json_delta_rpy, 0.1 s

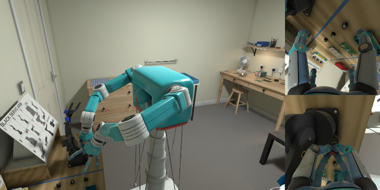R 498 -8 902, 18 -2 -98, -61 78 -13, 8, tips 0 -10 122, 9 0 123, 0 12 122, -13 0 123. L 517 144 934, 57 -6 -82, -82 10 -57, 126, tips 0 73 123, 73 0 123, 0 -73 123, -73 0 123. Base. Camera 504 897 1595, -37 -85 -38, -92 39 0

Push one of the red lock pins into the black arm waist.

{"right": {"position": {"x": 0.8, "y": -0.6, "z": -2.4}, "grip": 0.00, "thumb": {"thumb_x": 0.0, "thumb_y": 1.0, "thumb_z": -1.0}, "index": {"index_x": -2.1, "index_y": 0.0, "index_z": -2.1}, "middle": {"middle_x": -1.0, "middle_y": -2.0, "middle_z": -2.1}, "ring": {"ring_x": 2.3, "ring_y": 0.0, "ring_z": -1.4}}}
